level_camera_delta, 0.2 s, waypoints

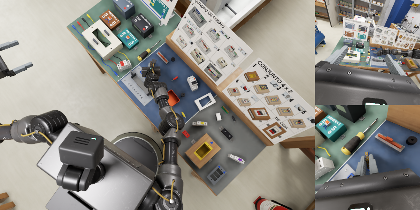R -42 1285 539, -3 67 74, 100 0 4, 11. L -559 821 393, 77 29 57, 59 0 -81, 110. Base. Camera 2184, 0 98 21, 100 0 0

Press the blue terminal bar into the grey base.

R493466493500488501489 L501500499500500500500
